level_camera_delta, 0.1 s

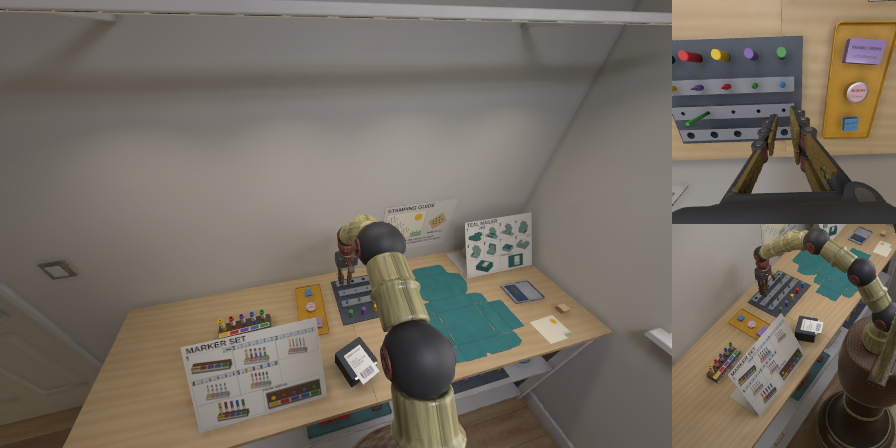R 44 892 736, -1 100 0, -97 -1 -25, 19. Base. Camera 1016, 0 60 80, 100 0 0

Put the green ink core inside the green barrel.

R552502518500500499500
